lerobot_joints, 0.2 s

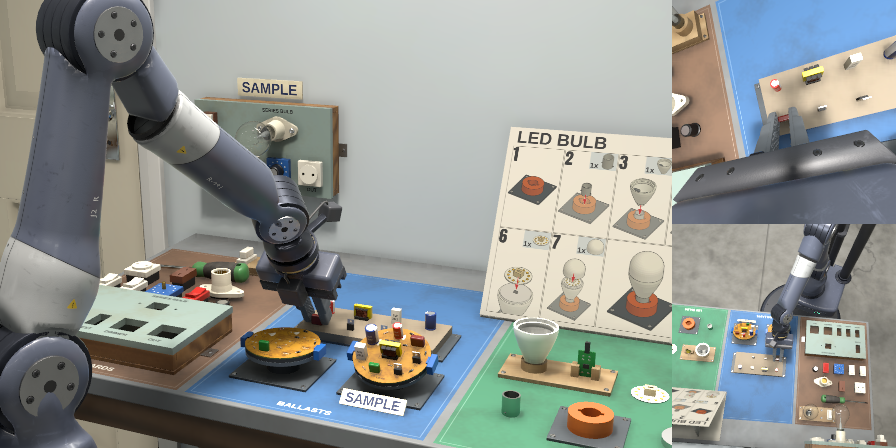R joints 8 23 107 35 23 127, 524 -14 34, 51 16 -84, 28 -96 -1, 16. Torso joints 362. Camera -450 -854 561, 74 61 -29, 63 -77 -1
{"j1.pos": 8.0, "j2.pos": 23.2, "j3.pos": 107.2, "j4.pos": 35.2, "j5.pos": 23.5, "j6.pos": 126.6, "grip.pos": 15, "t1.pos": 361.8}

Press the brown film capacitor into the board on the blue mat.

{"j1.pos": 8.0, "j2.pos": 22.4, "j3.pos": 107.0, "j4.pos": 33.9, "j5.pos": 24.2, "j6.pos": 128.0, "grip.pos": 0, "t1.pos": 361.8}
